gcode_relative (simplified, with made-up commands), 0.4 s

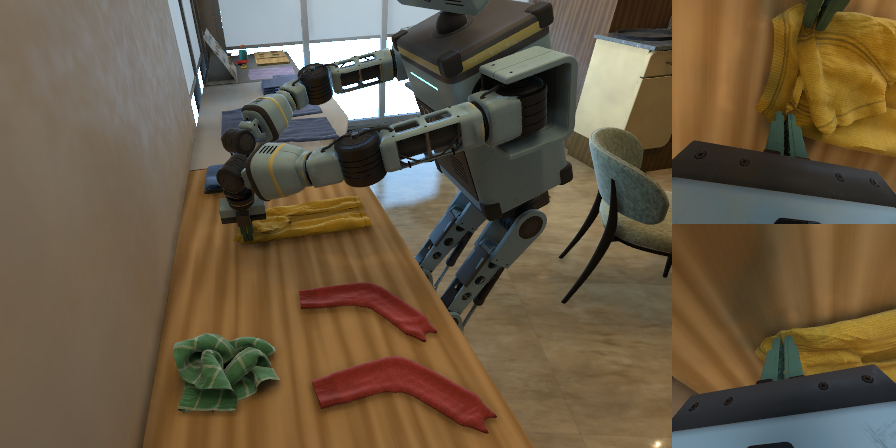R 630 -86 818, 0 19 -98, -100 4 0, 4. L 641 37 817, 1 -19 -98, -100 3 -1, 3. Base. Camera 583 987 1445, -16 -82 -55, -98 21 -4

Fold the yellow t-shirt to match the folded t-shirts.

T1 G91 G1 X-2.8 Y0.1 Z22.0 A0.6 B-1.1 C-0.4 S3.6
T2 G91 G1 X-2.2 Y-0.5 Z24.0 A-0.6 B-2.0 C0.0 S3.5
